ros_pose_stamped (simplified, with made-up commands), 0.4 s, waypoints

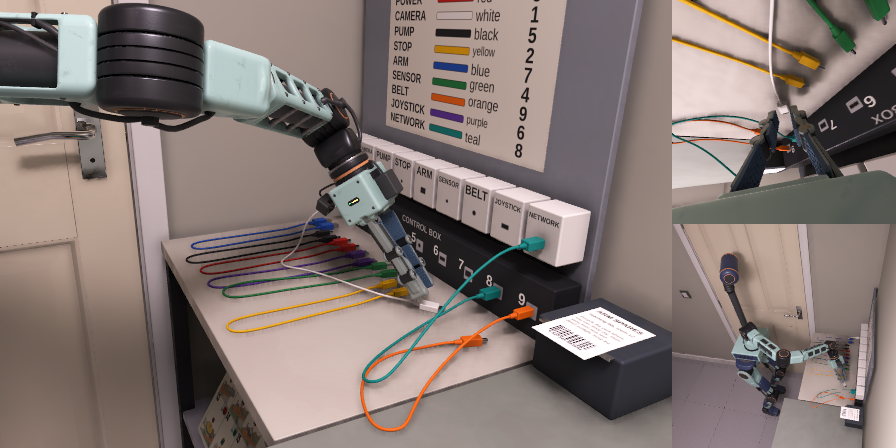R 708 -98 45, 38 -43 -82, 75 66 0, 22. Base. Camera 249 -744 405, 42 84 -33, 90 -44 1
pose: {position: {x: 0.7085, y: -0.0984, z: 0.0448}, orientation: {x: 0.391, y: 0.870, z: -0.124, w: 0.272}}
gripper: {position: 0.0221}
base: {forward: 0.0000, left: 0.0000, turn_left: 0.000}

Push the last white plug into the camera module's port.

pose: {position: {x: 0.7130, y: -0.1051, z: 0.0256}, orientation: {x: 0.377, y: 0.876, z: -0.120, w: 0.275}}
